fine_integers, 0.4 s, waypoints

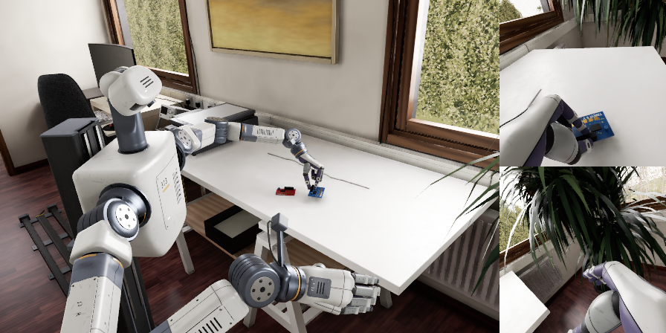R 565 -256 995, 31 76 -57, 94 -35 5, 96, tips 15 -12 123, 21 106 124, 4 106 125, -13 107 122, -28 104 102. L 520 511 786, -8 -46 -89, -99 16 0, 0, tips 15 -34 124, 16 -54 126, 6 -44 66, -10 -41 59, -21 -40 53. Base. Camera 493 -858 1526, -15 89 -42, 99 13 -7
56524,-25596,99525,-19651,-14063,-10706,9600,1494,-1202,12307,2112,10564,12424,394,10632,12533,-1255,10667,12163,-2815,10436,10223,52008,51071,78620,17760,-20845,4351,0,1472,-3445,12433,1635,-5370,12576,629,-4364,6633,-954,-4081,5945,-2150,-4031,5343,0,0,0

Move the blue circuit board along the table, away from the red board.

56503,-25608,99519,-19650,-14062,-10707,9600,1492,-1200,12307,2112,10562,12425,393,10631,12533,-1256,10666,12164,-2815,10434,10224,52551,50500,78890,17758,-20844,4371,0,1522,-3873,12316,1707,-4895,12437,629,-4367,6736,-960,-4102,5952,-2127,-4012,5334,-1,-1,3
